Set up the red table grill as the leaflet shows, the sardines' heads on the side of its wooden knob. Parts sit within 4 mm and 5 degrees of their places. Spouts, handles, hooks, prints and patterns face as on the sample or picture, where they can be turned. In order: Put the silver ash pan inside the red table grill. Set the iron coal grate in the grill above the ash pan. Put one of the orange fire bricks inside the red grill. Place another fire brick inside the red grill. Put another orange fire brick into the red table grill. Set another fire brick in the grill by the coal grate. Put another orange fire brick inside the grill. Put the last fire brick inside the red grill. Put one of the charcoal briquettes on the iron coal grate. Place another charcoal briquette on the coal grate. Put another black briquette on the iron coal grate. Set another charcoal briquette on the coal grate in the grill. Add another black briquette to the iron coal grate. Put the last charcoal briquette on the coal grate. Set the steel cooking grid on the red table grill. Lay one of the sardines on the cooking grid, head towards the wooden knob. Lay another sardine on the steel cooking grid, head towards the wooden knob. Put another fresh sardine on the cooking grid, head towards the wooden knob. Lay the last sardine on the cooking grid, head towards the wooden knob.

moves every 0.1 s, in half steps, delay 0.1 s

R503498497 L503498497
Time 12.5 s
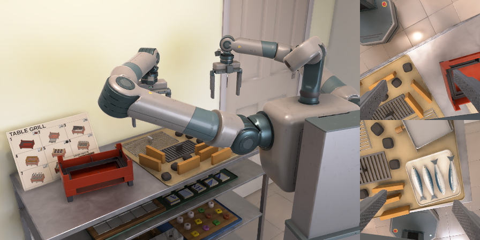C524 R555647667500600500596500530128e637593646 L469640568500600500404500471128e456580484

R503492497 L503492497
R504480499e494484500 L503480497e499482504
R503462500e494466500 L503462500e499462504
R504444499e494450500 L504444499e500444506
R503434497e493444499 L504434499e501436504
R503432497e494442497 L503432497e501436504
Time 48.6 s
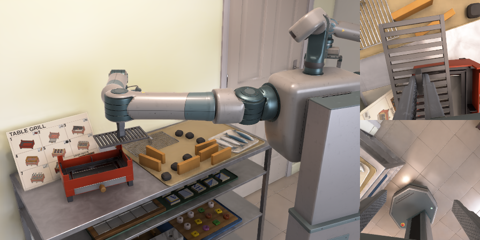C524 R665626648501600500593500464128e746580636 L426669601495600504546505412012e449601515

L406492382503506503500
L410510387503506503500
L417528397
L439548422500502503500
L463558452
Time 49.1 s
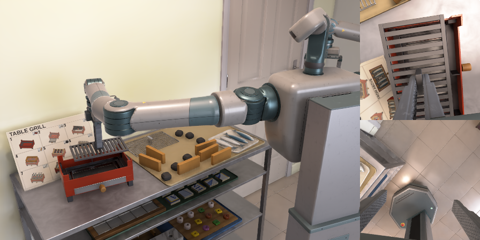C524 R665625648501600500593500464128e746580636 L407673578494600506543507410012e452605500

L486552477
L499534493
L503514497
hold
hold
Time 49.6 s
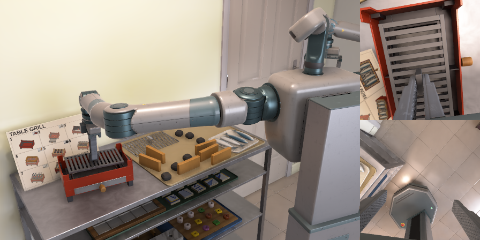C524 R665626649501600500593499464128e746580636 L405682575494600505543507410012e452606499

hold
hold
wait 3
L507490501
hold
hold
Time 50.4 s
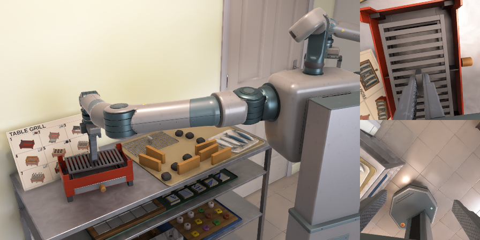C524 R665626648501600500593499464128e746580636 L405682576494600505543507410012e452606499

hold
L504506499500502500500
L503520497
L500534497
L497538500
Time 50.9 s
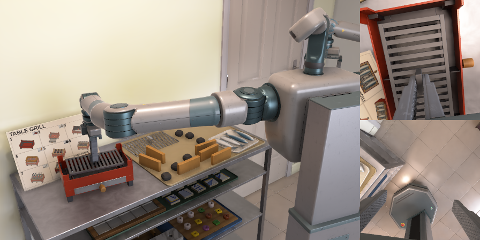C524 R665626648501600500593499464128e746580636 L405686576494600505542507410012e452606499

L497528500
L501514499
L507500496
L513496496
L513496496500500500500
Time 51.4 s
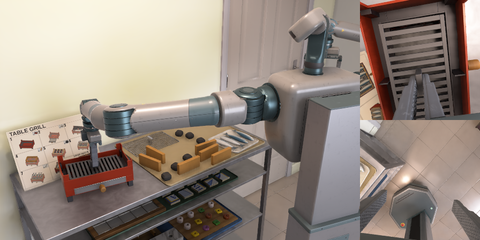C524 R665626648501600500593499464128e746580636 L405691576494600505542507410012e452606500

L511500497497500497500
L506504497494500494500
L503510500493500490500
L500512500494500492500
L500508500496500493500e491496534
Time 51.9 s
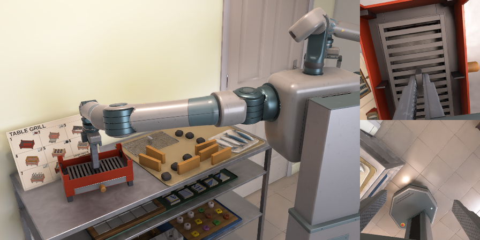C524 R665626649501600500593499464128e746580636 L405694576499600502542502409012e451606504

L500502500497500497500e493494524
Le494496517
hold
hold
hold
